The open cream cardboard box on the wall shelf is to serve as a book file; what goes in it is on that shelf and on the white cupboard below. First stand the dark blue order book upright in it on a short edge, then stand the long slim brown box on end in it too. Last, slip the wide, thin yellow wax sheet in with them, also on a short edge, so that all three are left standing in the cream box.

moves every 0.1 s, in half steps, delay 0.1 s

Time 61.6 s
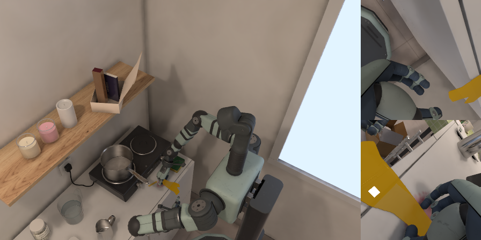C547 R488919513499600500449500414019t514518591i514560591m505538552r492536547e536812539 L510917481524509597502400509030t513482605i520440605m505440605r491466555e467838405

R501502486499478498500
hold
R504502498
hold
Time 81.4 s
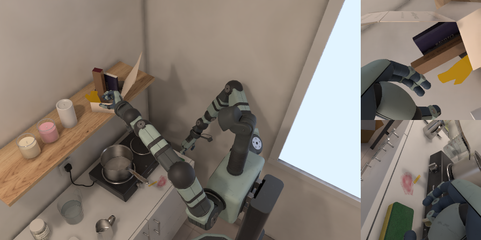C547 R522882541500600500418500443028t513512591i513567591m505536563r492534556e575773556 L428739490409533525479517404024t513479605i520442606m506442605r492466555e506734395

hold
L506498499
hold
hold
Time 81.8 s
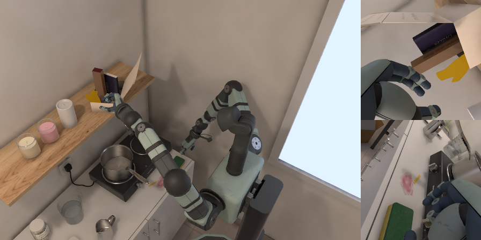C547 R522882540500600500418500443028t513512591i513567591m505536563r492534556e575773556 L429739489409534525479517404024t513479605i520442606m506442605r492466555e505734394

hold
hold
hold
hold
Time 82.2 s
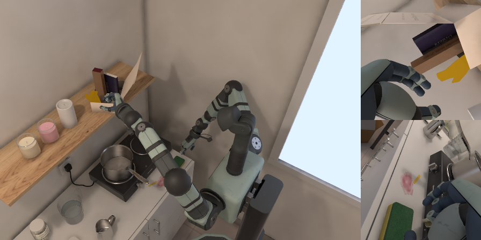C547 R522882540500600500418500443028t513512591i513567591m505536563r492534556e575773556 L428739489409534525479517404024t513479605i520442606m506442605r492466555e505734394

hold
hold
hold
hold
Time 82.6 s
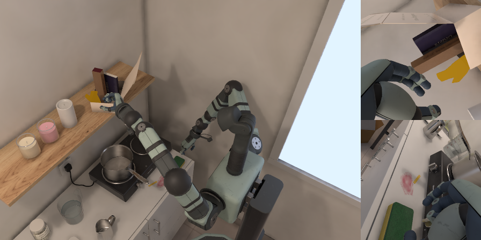C547 R522882540500600500418500443028t513512591i513567591m505536563r492534556e575773556 L429739489409534525479517404024t513479605i520442606m506442605r492466555e505734394

hold
hold
hold
hold
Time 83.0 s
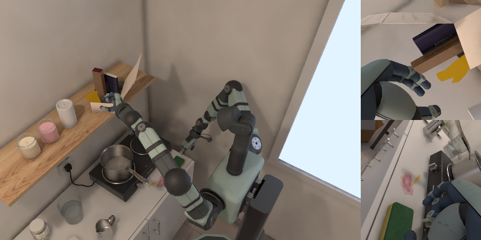C547 R522882540500600500418500443028t513512591i513567591m505536563r492534556e575773556 L428739489409534525479517404024t513479605i520442606m506442605r492466555e505734394

done
